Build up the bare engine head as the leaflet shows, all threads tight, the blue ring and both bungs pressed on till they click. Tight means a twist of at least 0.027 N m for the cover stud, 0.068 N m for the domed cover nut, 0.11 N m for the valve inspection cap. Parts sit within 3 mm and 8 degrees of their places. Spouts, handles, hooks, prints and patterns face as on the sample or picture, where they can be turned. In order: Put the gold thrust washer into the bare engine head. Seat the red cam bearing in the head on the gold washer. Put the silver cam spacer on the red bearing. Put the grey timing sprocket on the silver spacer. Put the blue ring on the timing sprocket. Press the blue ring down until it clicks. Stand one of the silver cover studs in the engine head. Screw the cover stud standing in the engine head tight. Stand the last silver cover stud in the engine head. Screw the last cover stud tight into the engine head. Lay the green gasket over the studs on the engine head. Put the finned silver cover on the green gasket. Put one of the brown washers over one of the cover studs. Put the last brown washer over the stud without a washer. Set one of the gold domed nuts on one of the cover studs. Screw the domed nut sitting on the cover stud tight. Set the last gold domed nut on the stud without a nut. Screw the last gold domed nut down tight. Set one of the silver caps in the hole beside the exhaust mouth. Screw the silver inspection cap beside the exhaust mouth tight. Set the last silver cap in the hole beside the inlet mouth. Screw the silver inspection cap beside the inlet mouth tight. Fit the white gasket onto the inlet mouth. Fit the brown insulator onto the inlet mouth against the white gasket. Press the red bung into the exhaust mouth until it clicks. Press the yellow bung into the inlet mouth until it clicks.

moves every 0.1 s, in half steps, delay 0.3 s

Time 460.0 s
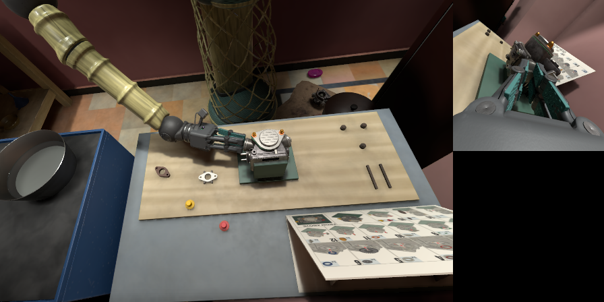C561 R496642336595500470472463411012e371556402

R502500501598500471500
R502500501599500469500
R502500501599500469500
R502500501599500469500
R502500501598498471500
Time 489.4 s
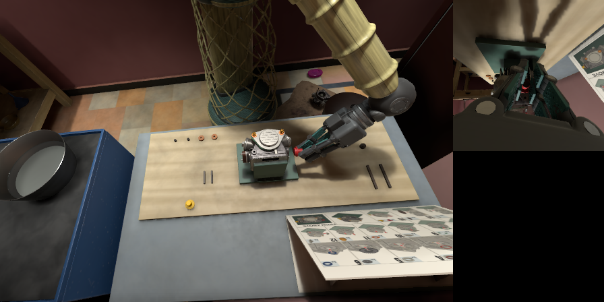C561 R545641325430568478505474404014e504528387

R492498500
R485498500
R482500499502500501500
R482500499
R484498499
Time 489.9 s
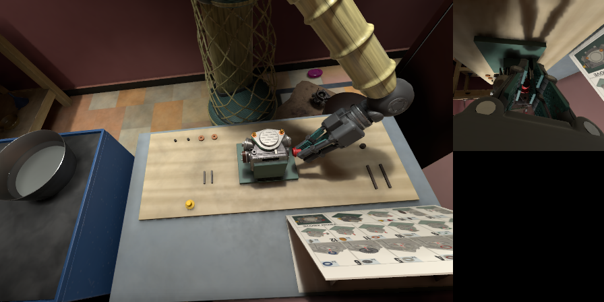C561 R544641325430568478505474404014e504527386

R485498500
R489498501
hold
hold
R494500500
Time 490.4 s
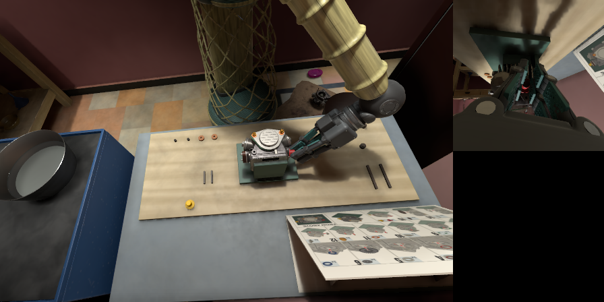C561 R539641325430568479505474403014e500526385

R490502499
R485504500
R480506498
R478506498
R476508497
R476508497
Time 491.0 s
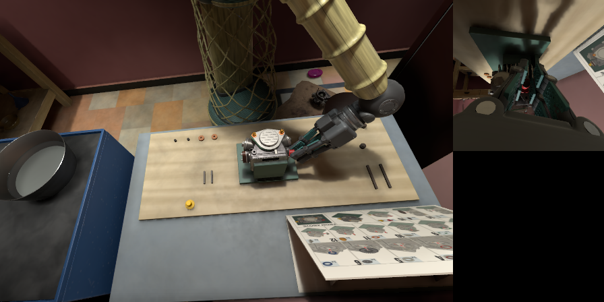C561 R539641325430568478505474403014e500525385

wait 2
R480506498
R484506499
R489504501
R496502501
R499500502
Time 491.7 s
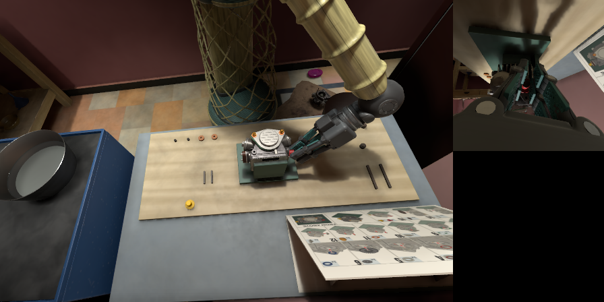C561 R539641325430568478505474404014e500525385

R501500502
hold
R501500502
hold
hold
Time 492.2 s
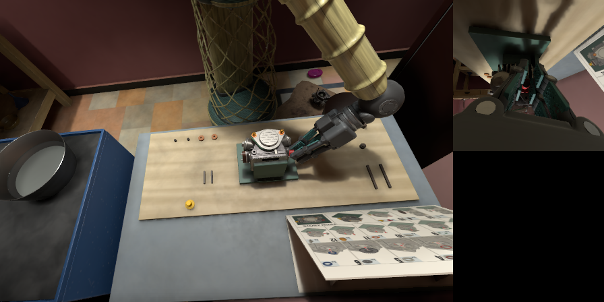C561 R539641325430568478505474403014e500526385

R504500501500500500513
R501500502
hold
R501500502
R508496502
R518492503
R527488506
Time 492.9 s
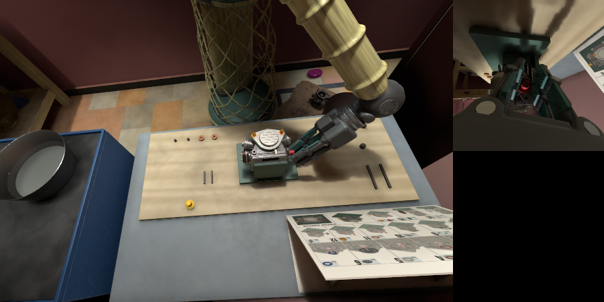C561 R539641325430568478505474403026e500525385

R529488507
R522492504
hold
hold
R500498500
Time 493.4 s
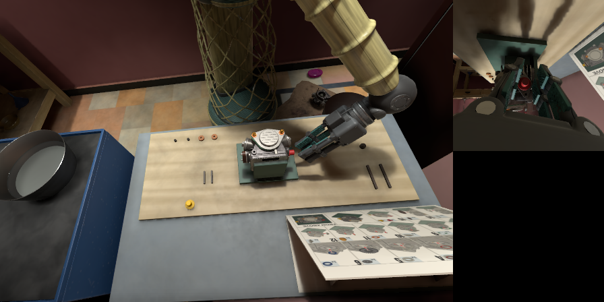C561 R545639326430568478505474403027e503526387

R500498500
hold
hold
R500498500
hold
hold
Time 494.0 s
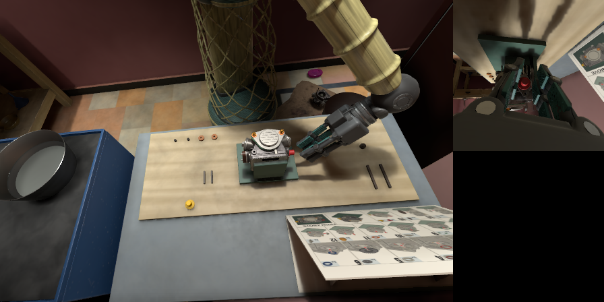C561 R546639326430568478505474403027e504526387

hold
R506486500502500492510
R509472497506500481500
R506448487512498466500
R498432479518496453500
R483422472520496446500
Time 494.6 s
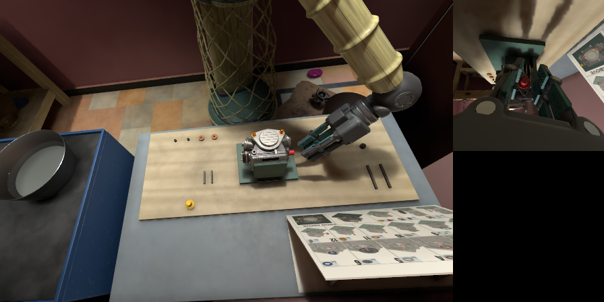C561 R547637326433571479504475403032e503525387

R467422469519498443500e339450479
R458422473519498443500
R455428482518496445500
R462446489515496456500
R473466492510498472500
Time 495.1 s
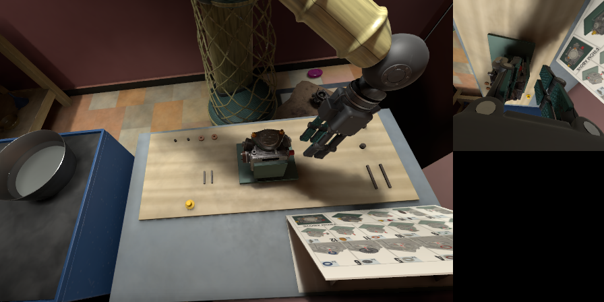C561 R543619319471595491499490400037e472511381

R489486497506500485500
R496496499
hold
hold
R502500501 B500500499
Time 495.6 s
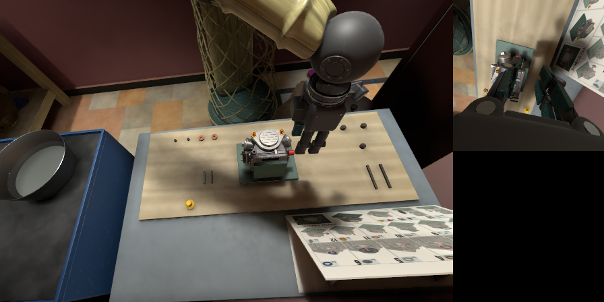C561 R535609317499600500500500400037e442509380

R502500501 B500500491
B500500475
R496498501 B500500458
R491498502 B500500445
B500500439
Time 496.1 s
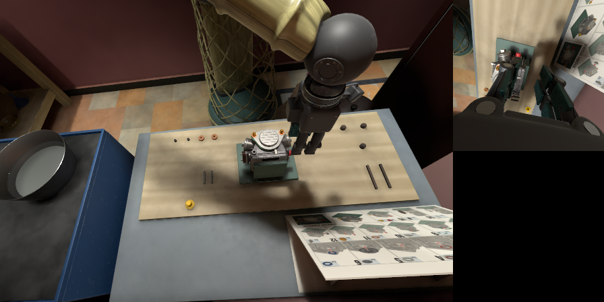C561 R531609316499600500498500400037e441510381

R498498501 B500500440
R502498501 B500500448
R504498501 B500500461
R506500500 B500500479
hold
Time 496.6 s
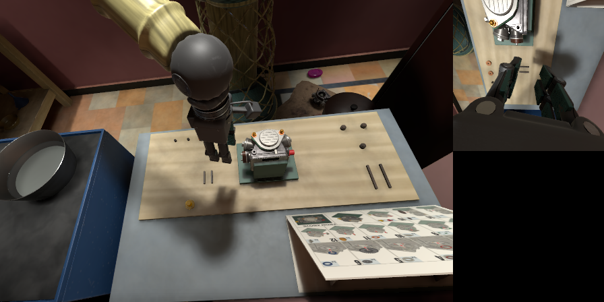C561 R483608314500600501477501403037e409510396

R509500498
hold
R501498502
hold
hold
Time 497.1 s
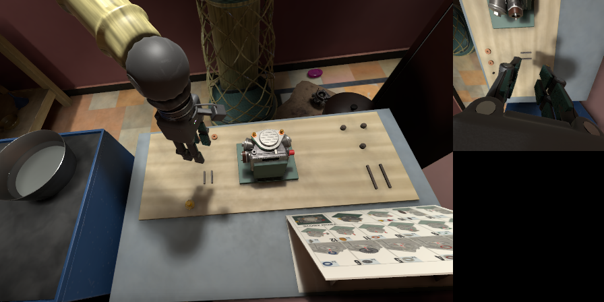C561 R472608315500600501472501404037e399510402

hold
hold
hold
R500500500500502500500
R499504498499508502500
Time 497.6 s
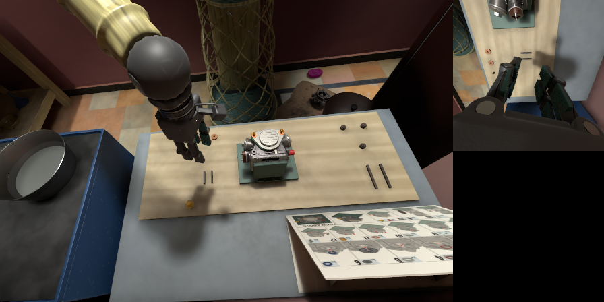C561 R472608315500600501472500404037e400510402

R497508495498518506500
R494514492499534510500
R491522489498546514500
R489528486495554515500
R489528486491558516500
R489528486489558516500
